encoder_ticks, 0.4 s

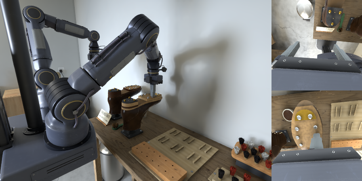R joints -2 49 25 73 -40 72 37, 558 -93 220, 1 0 -100, -1 -100 0, 0. L joints -6 1 -1 107 -21 75 11, 361 258 341, 0 0 -100, 0 -100 0, 110. Torso joints 582. Base. Camera -42 -671 473, 61 75 -27, 78 -63 0
2029,2611,2333,2883,1593,2869,2467,0,1976,2061,2037,3263,1813,2902,2176,110,582,0,0,2048

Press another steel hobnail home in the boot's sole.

2022,2609,2331,2866,1602,2890,2459,0,1975,2060,2038,3260,1814,2906,2176,110,580,0,0,2048
